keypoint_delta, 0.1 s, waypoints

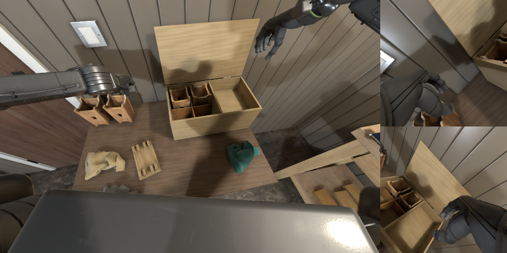R 230 210 409, 0 100 0, -35 0 94, 30, tips 13 18 104, 17 61 105, 4 61 105, -11 61 102, -23 63 92. L -253 390 420, 0 99 15, 6 15 -99, 28, tips 13 -19 104, 20 -59 105, 6 -60 105, -9 -34 56, -18 -33 50. Base. Head 3 57. Camera 612, 0 84 54, 100 0 0

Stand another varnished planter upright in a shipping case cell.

R501500499496500506500500498t500500500i501500500m500500500r500500500l499500500 L460503503500499494500504485t500500499i500500500m500501500r500500500l500500499 B500500500 E500499
